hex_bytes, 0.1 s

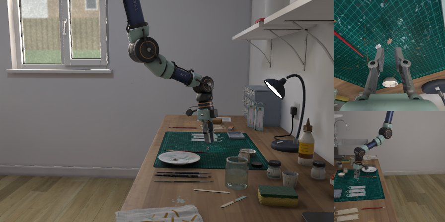R 183 334 1358, 13 99 -10, 62 0 78, 22. Base. Camera 377, 0 15 99, 100 0 0

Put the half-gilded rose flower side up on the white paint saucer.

80180A806800800800C61800800800
